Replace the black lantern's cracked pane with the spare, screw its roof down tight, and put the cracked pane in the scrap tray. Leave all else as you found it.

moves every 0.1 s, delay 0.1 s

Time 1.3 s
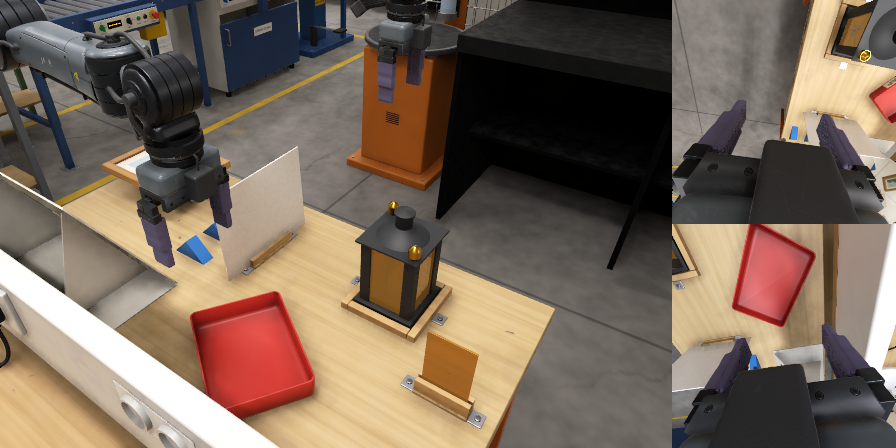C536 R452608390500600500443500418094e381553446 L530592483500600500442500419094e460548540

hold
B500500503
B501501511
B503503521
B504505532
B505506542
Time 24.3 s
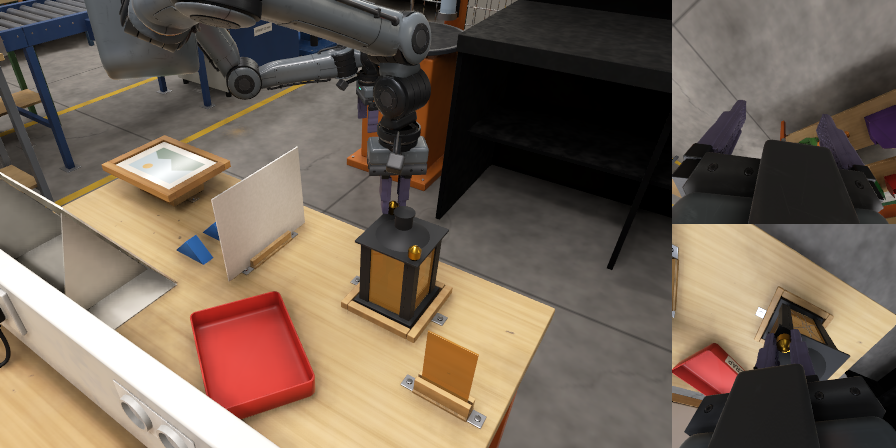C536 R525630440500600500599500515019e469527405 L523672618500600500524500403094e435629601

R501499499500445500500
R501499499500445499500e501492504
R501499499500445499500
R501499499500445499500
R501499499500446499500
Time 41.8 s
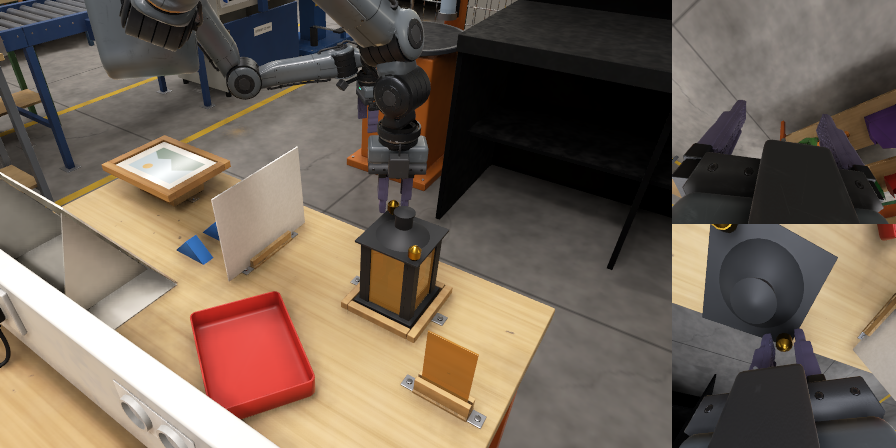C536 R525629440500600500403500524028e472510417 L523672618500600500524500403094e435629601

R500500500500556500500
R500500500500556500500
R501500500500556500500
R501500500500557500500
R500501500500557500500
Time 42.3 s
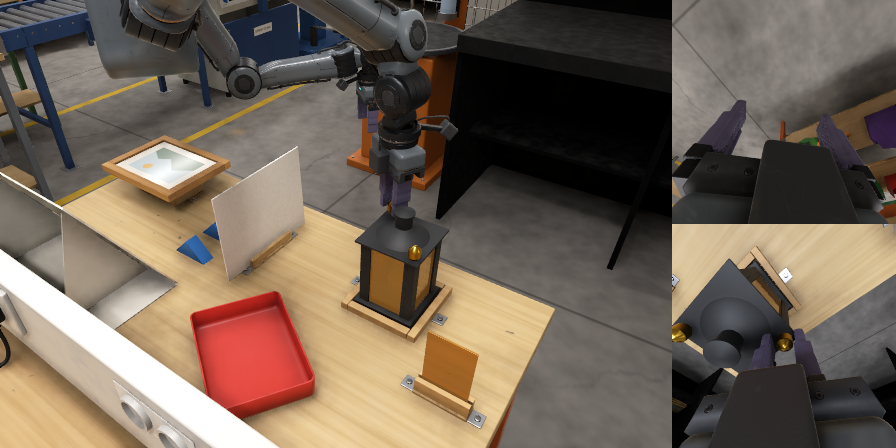C536 R526629440500600500465500594028e471516412 L523672618500600500524500403094e435629601

R500501500500556500500
R500500500500556500500
R500500500500557500500
R500501500500556500500
R500501500500556501500
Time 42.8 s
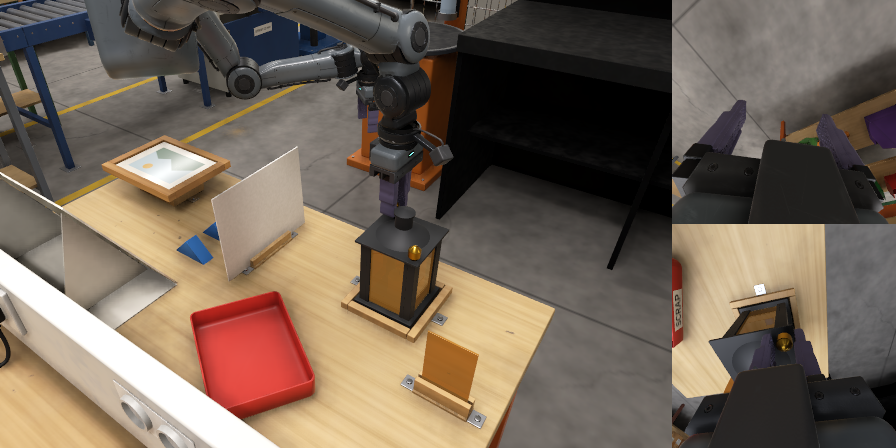C536 R525629440500600500567500574028e469524407 L523672618500600500524500403094e435629601

R500500500500557501500
R500500500500556500500
R499500500500552500485
R499500500500532500500
R500500501500511500500
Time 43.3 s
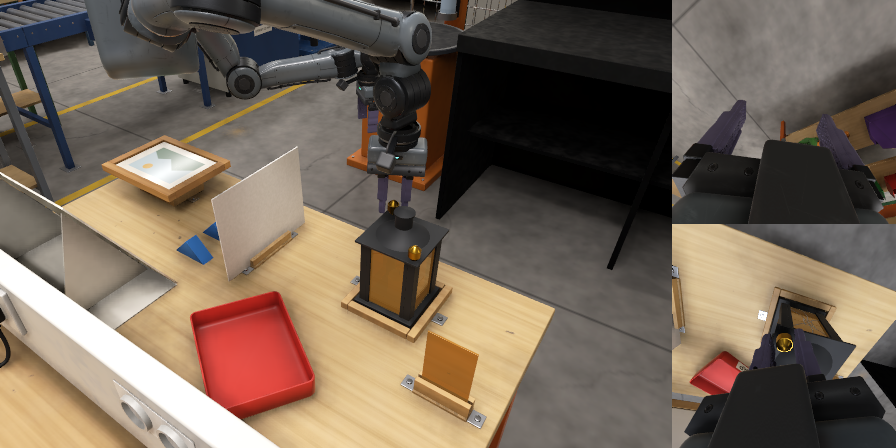C536 R525629440500600500598500480028e468529404 L523672618500600500524500403094e435629601

hold
hold
hold
hold
R500500500500500500493
R500500500500500500504
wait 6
R500500500500476500500
R500500500500451500500
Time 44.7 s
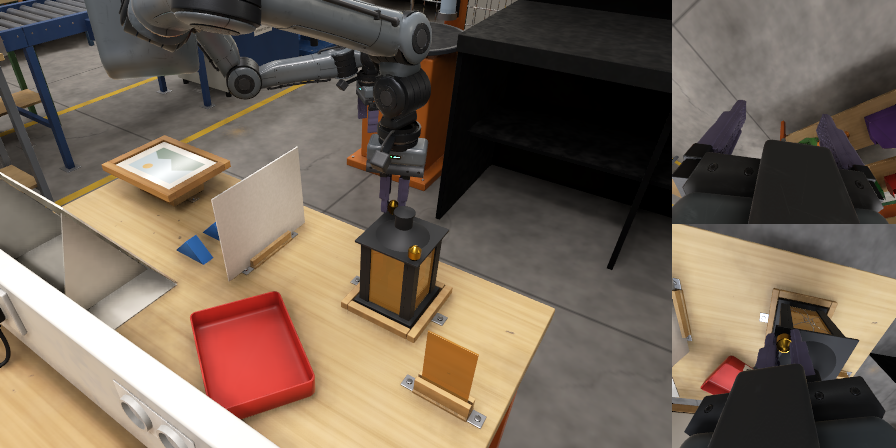C536 R525629440500600500598500478019e468529404 L523672618500600500524500403094e435629601

R500500500500444500500e502493504
R500500500500444500500
R500500500500444500500
R500500500500443500500
R500500500500443500500
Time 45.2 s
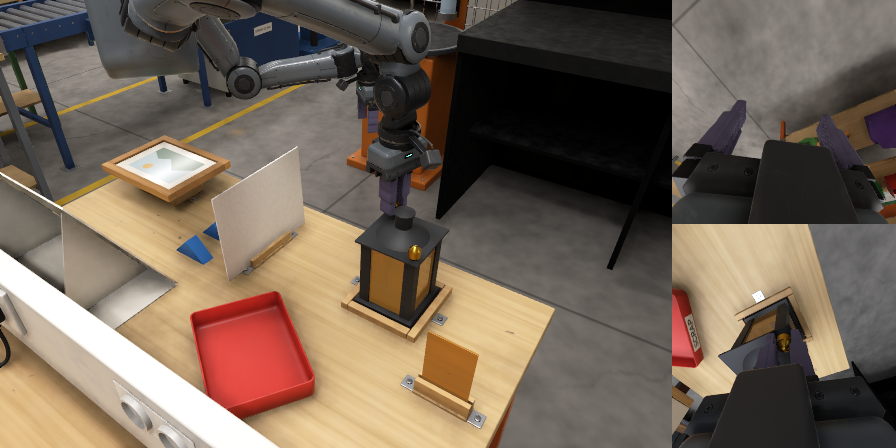C536 R525629440500600500570500572019e469524407 L523672618500600500524500403094e435629601

R500500500500444499500
R501500500500444499500
R501500500500443500500
R501500500500444500500
R500500500500444500500
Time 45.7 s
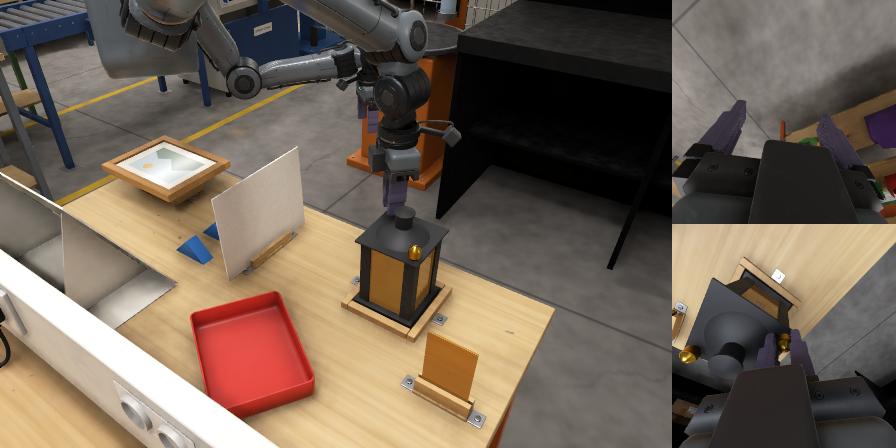C536 R525629440500600500468500595019e471517411 L523672618500600500524500403094e435629601

R500500500500444500500
R500500500500443500500
R500500500500443500500
R500500500500444500500
R500500500500444500500
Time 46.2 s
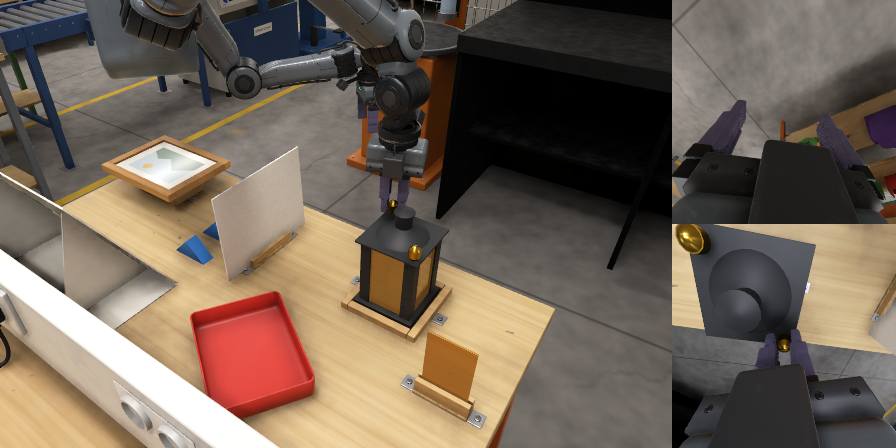C536 R525629440500600500401500515019e473510418 L523672618500600500524500403094e435629601

R500500500500448500500
R500499500500468500500
R500498500500489500500
hold
hold
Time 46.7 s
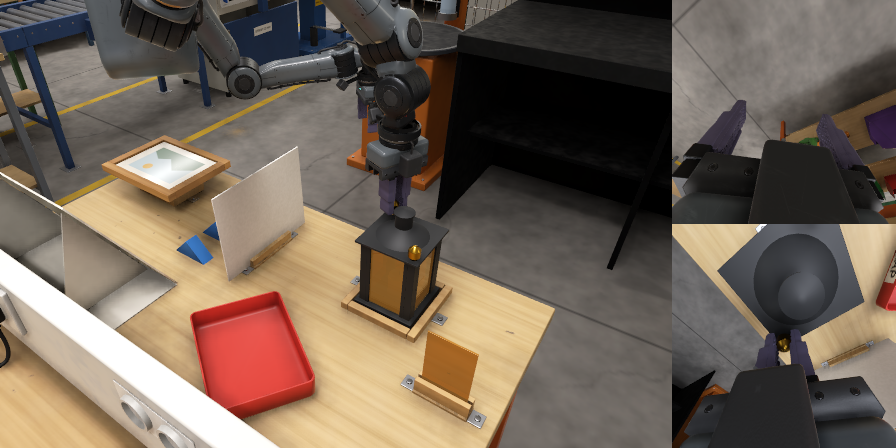C536 R525629440500600500416500446019e474505423 L523672618500600500524500403094e435629601

hold
R500491500500501500500
R500480499500504500500
R499470495500513500500
R497465488500523500500
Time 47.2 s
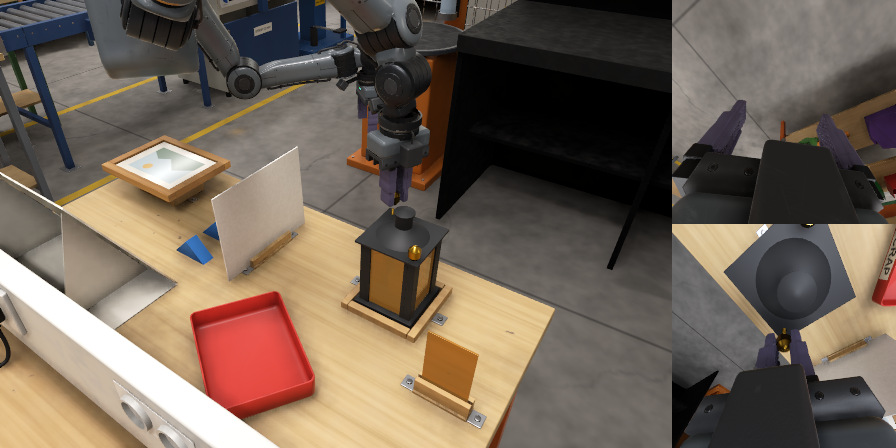C536 R525621439500600500411500455019e469501423 L523672618500600500524500403094e435629601

R493471470500532500500
R489482453500538501500
R487498445500536500500
R487511443500532500500
R487520443500532500500
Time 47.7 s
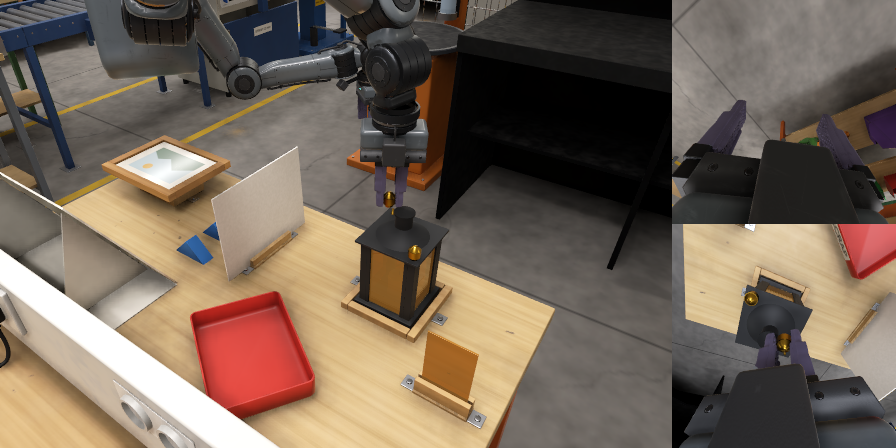C536 R520613418500600500401500512019e457501415 L523672618500600500524500403094e435629601

R487525446499533500500
R488534452499534500500
R491543459499536500500
R494551471499536500500
R496557481499534500500
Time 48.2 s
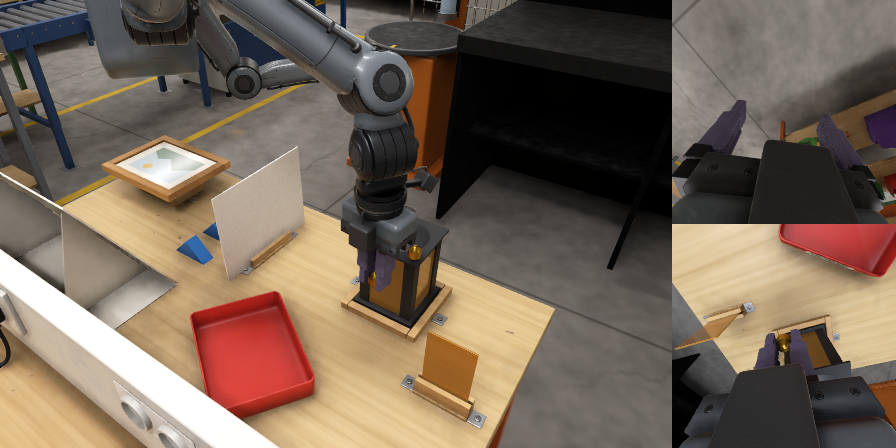C536 R514635390500600500434499575019e454521401 L523672618500600500524500403094e435629601

R498560491499532499500
R499558497499529499500
R500549500500524500500
R501538500500518500500
R501526500499510499500
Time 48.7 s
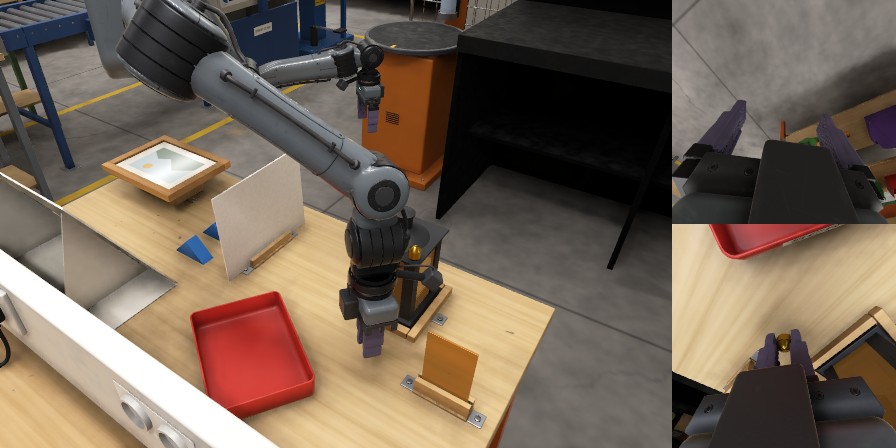C536 R513662387499600501477499597019e456543395 L523672618500600500524500403094e435629601

R501517500
R501508500
hold
hold
R500500500500500500515
hold
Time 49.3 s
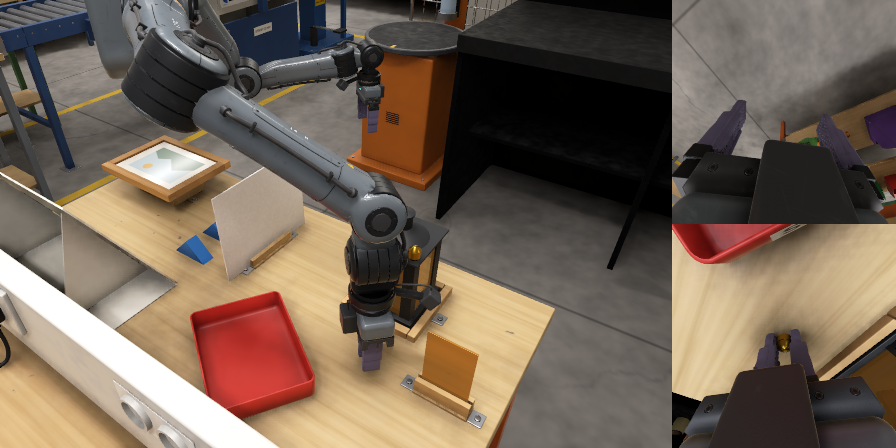C536 R513668387500600500482500598019e455553394 L523672618500600500524500403094e435629601

hold
hold
hold
hold
R500498500500500500496
R500487500500501500500
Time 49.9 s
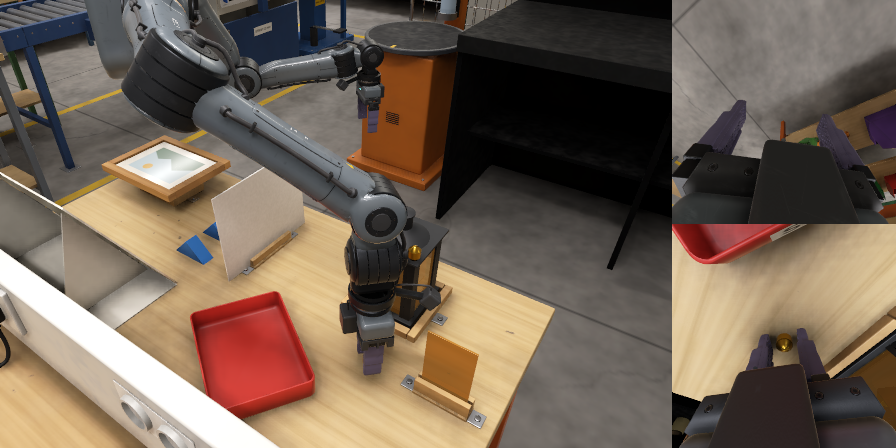C536 R513668387500600500482500598034e455552394 L523672618500600500524500403094e435629601

R500476500500505500500
R501470499500522500500
R500469500501539500500
R500469500501547500500
R500470500500549500500
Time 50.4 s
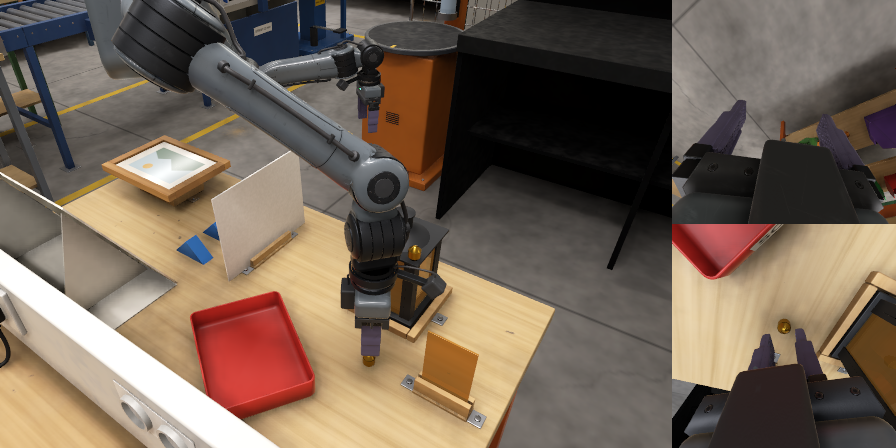C536 R513654388501600500524500597030e454537395 L523672618500600500524500403094e435629601

R501470501500549500500
R502470502501549500500
R502471503501550501500
R503471504500550501500
R505472506500549500500
